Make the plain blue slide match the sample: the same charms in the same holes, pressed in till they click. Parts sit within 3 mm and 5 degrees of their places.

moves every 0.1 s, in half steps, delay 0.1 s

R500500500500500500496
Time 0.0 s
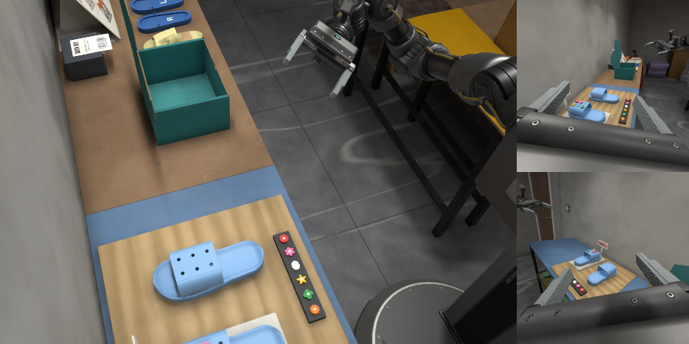C553 R529675437455508411416461539110e607712503 L559671287432507573571531564110e653703218

R499510489502500499500
R497526470504502495489
R494546446507502492500
R493564427510502490492
R491576414511504487500
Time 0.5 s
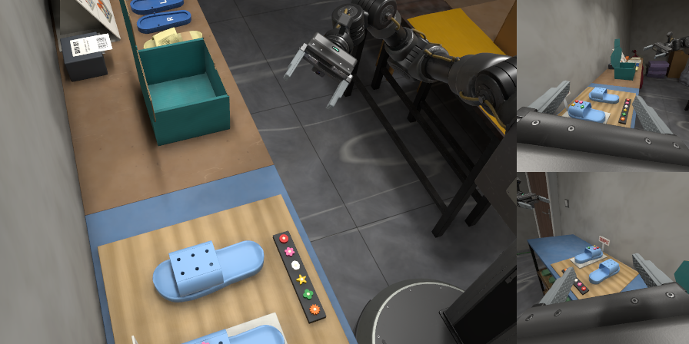C553 R529681430455513412415463538092e606713502 L559671287431507573571531564110e653703218

R490582410513504486494
R493576415513504486500
R494568426513504486496
R495560435517504484500
R496554446520506478496
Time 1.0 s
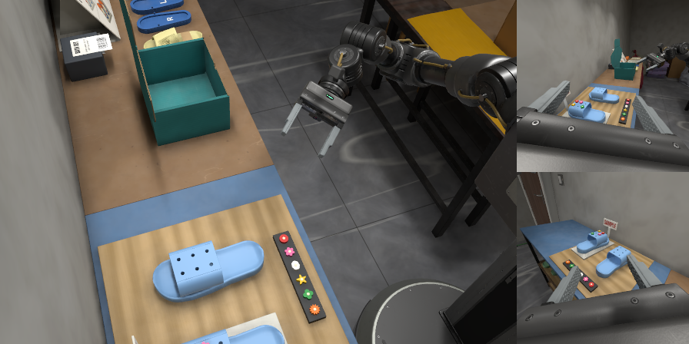C553 R526699410454527415412469537081e600715499 L559671287431507572571531564110e653703218

R497552452524506473500
R497550456528508472496
R497550456528508472500e404438481
R498548458528508472496e398450462
R498548458528508472500e395458447
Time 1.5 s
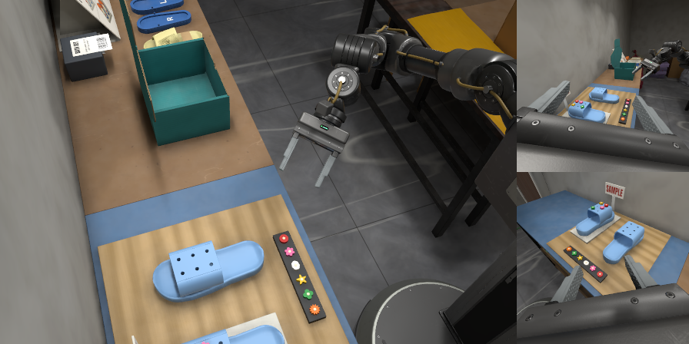C553 R526712398459554426409481537069e582703498 L559671287431507572571531564110e653703218

R498548458528508472496e396458437
R498550458528508472500e401466426
R501548459528506472497e409470419
R502548461526506472500e420464423
R502548461525506475500e430460429
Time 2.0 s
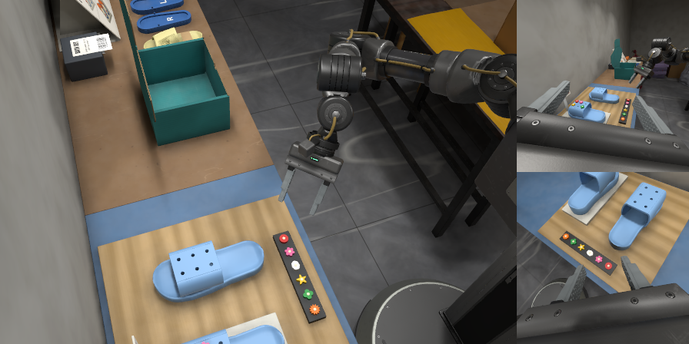C553 R525724387471577444409495540062e558694482 L558671287431507572571531564110e652703218

R499556460517504482500e451470442
R498564454509502491500e470492457
R497564456e484504470
R497550465e490502481
R499530480
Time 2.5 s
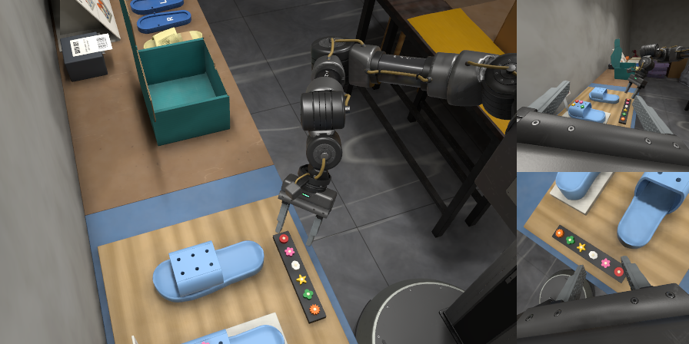C553 R524738377478586453409500542062e546689468 L558671287431507572571531564110e653703218

R502514490
hold
hold
hold
R496518500500500500472
R491536500500500500468
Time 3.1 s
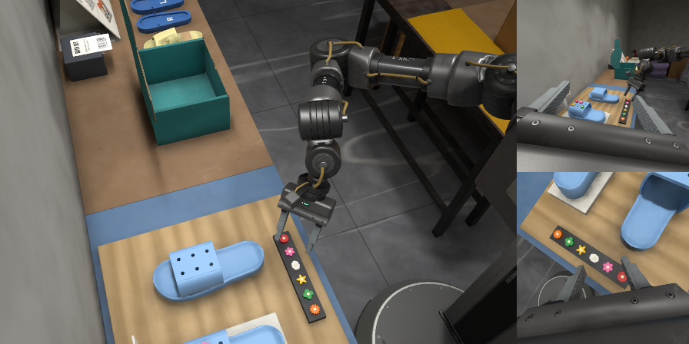C553 R524741375478585453409500542062e546690467 L559671287432507573571531564110e653703218

R491542500
R494534501
R497528499
R502524499
R502516499
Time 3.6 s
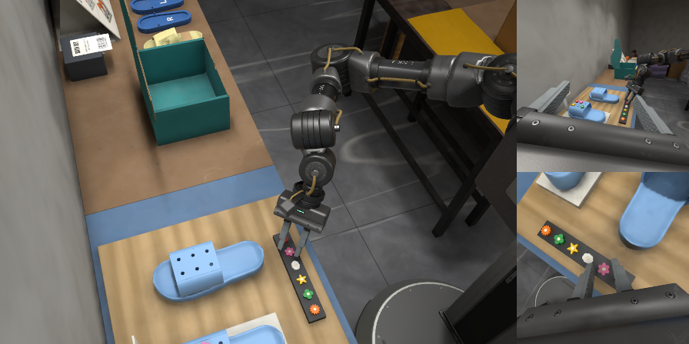C553 R523749375478585453409500542030e548695467 L558671287432507573571531564110e653703218

hold
R500502500
R500500500
R500500500500500500470
hold
hold
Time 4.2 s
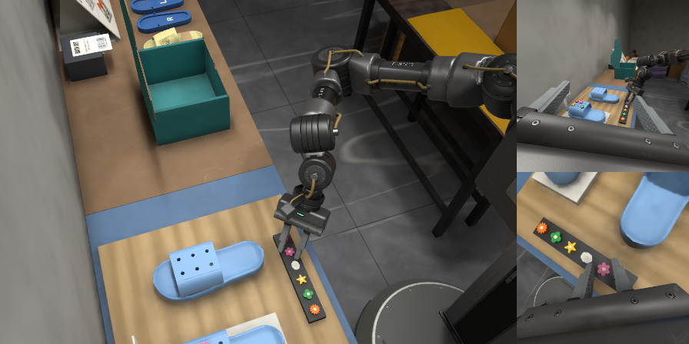C553 R523751375478585453409500542030e548696468 L559671287432507573571531564110e653703218

hold
hold
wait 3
R500488500
R497472499
R487444498
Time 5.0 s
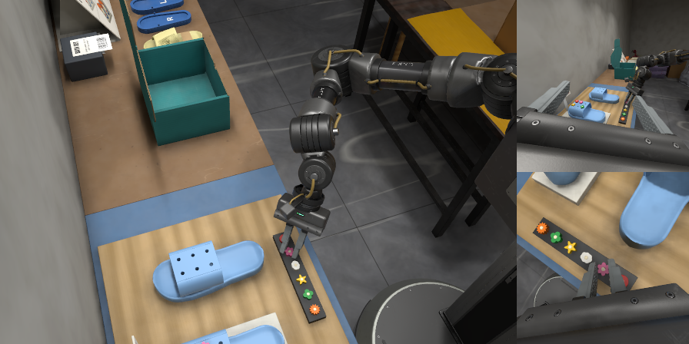C553 R523751375478585453409500542019e548696468 L559671287432507573571531564110e653703218

R473426496e474442489
R444418493e469428485
R417424490e468422478
R398436487e470432469
R389448487
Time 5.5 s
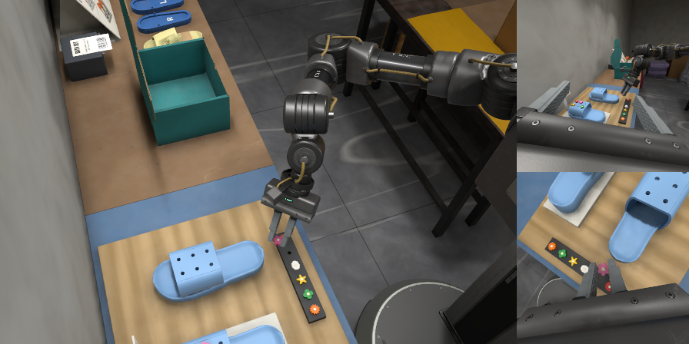C553 R513734374478585453409500542019e542682464 L559671287431507573571531564110e653703218

R384466487
R382482486
R384502487
R391512488
R416520491
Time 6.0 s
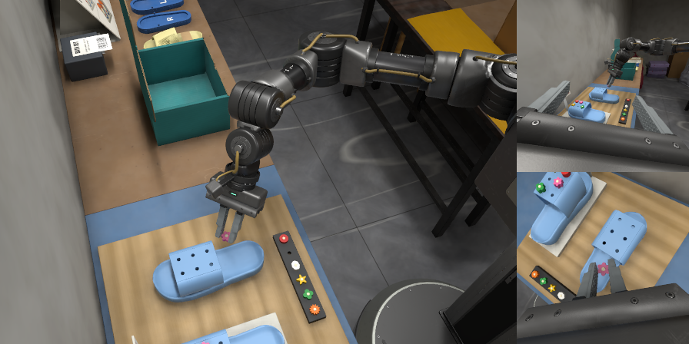C553 R485727370479585452409501542019e535674451 L559671287431507572571531564110e652703218

R444518493
R471512497
hold
R500502500
hold
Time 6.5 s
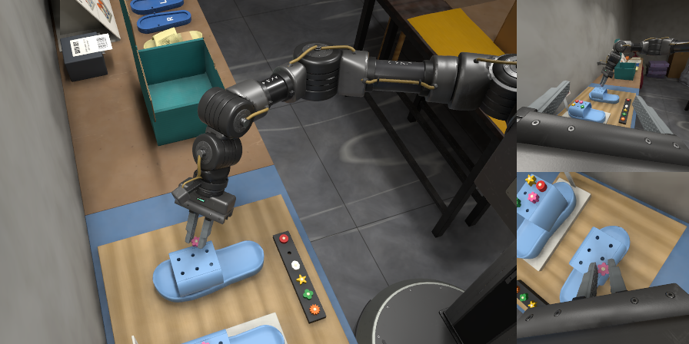C553 R472730369478585453409500542019e533672441 L558671287431507573571531564110e652703218

hold
hold
R497502490
R492504481
R489504474
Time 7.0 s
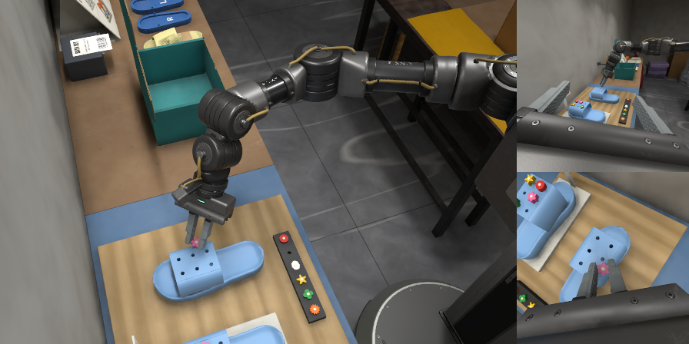C553 R471730368478585453409500542019e533673441 L559671287432507573571531564110e652703218

R490504476
R494506485
R497508495
R500510500
R500512500500498500500
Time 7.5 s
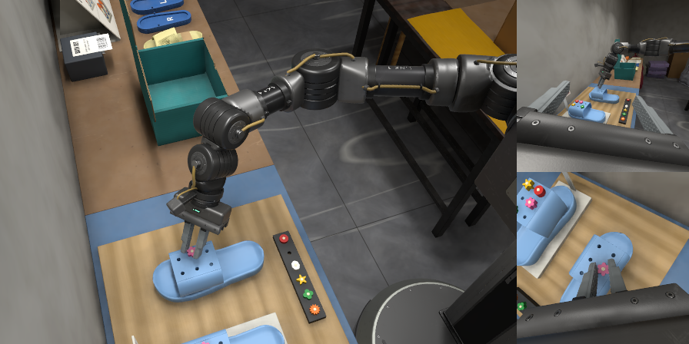C553 R470732364478585453409500542019e532673435 L559671287432507573571531564110e652703218

R500514500
R500514500
hold
hold
hold
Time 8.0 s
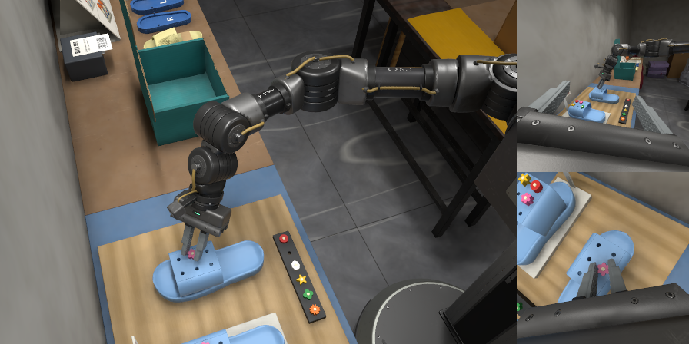C553 R470734364478585453409500542019e532674435 L559671287432507573571531564110e652703218

hold
R501504502500500500510
R501504502500500500506
hold
hold
R499492498
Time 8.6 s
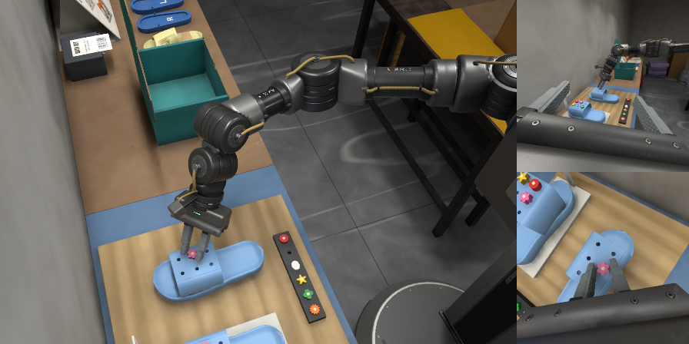C553 R470735364478585452409500542025e532674435 L559671287432507573571531564110e652703218

R499482498
R499480498
R501486497
hold
R499498498
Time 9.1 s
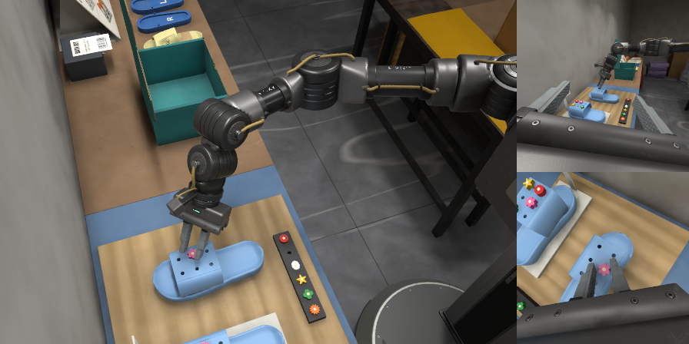C553 R470732364478585452409500542025e532673435 L559671287432507573571531564110e652703218

hold
R500500500500500500475
hold
hold
R500500500
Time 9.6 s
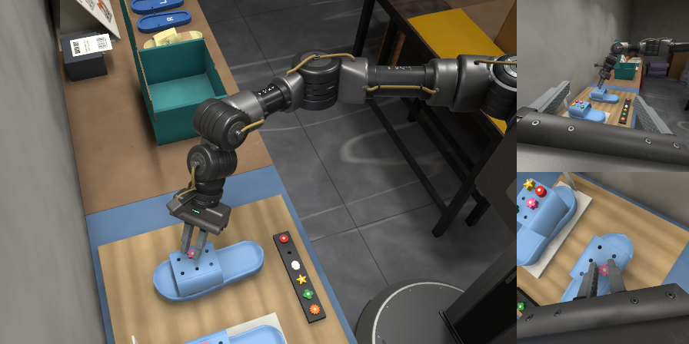C553 R470732363478585453409500542011e532672435 L559671287432507573571531564110e652703218

hold
hold
R500502500
R500504500
R501510502
R501514502
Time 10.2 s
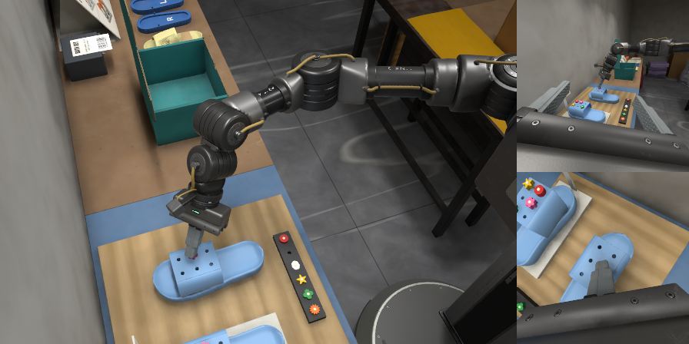C553 R470732363478585452409500542000e532673434 L559671287432507573571531564110e652703218

R502520504
R502528504
R503536505
R503542505
R503544505
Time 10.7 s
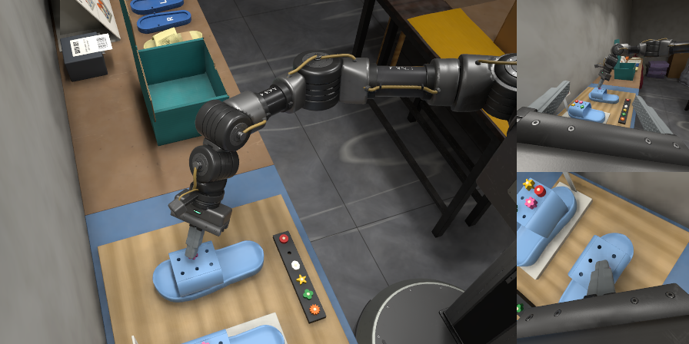C553 R470733363477584451409499542000e532674435 L559671287431507573571531564110e652703218

hold
hold
hold
R502520504
R504496500
R530478493
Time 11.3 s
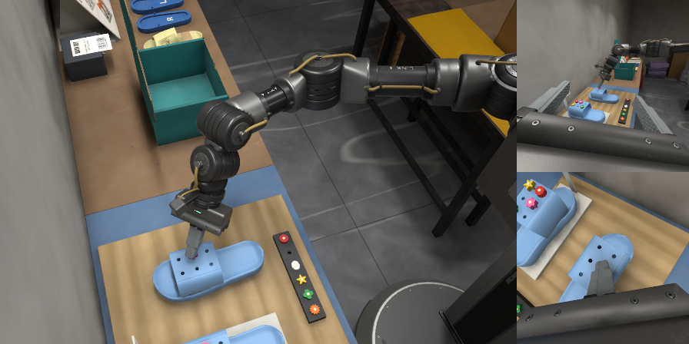C553 R470733363476584451409499542000e532674436 L559671287431507573571531564110e653704218

R565464486504500498514
R596468480
R613482478500500500526
R616500475
R616510475501500497513
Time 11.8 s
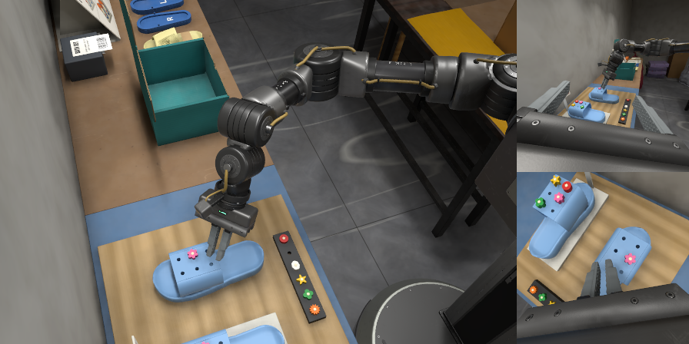C553 R486727360477585453409499542018e533674443 L559671287432507573571531564110e652703218

R613522474e505514509
R613532474e503508505
R608546477e504520498
R602558479e504536491
R595562479e505544484
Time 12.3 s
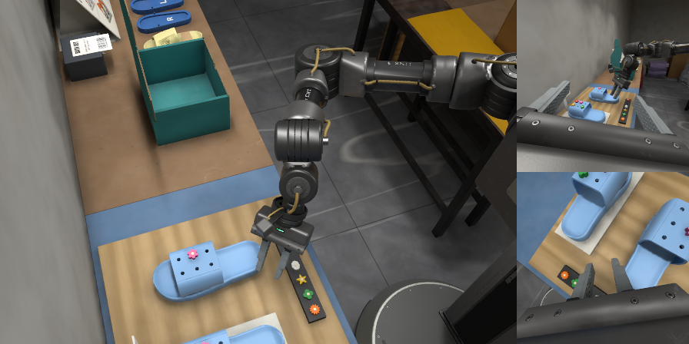C553 R513733354478586453409499542031e535678446 L559671287432507573571531564110e653703218

R584558480
R565542486
R544528493
R520514496
hold
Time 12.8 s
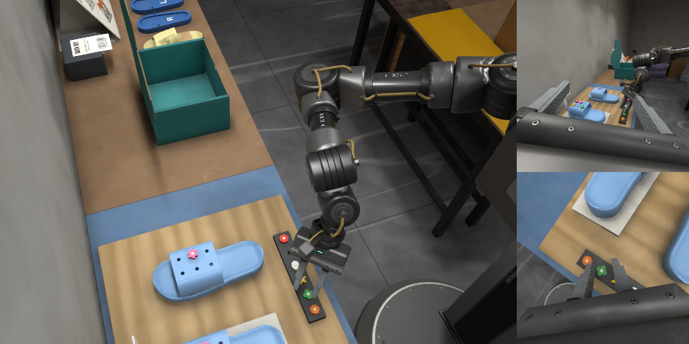C553 R531745350478586453409500542031e536687442 L559671287432507573571531564110e653703218

R500500500
hold
hold
R500500500
R500502500
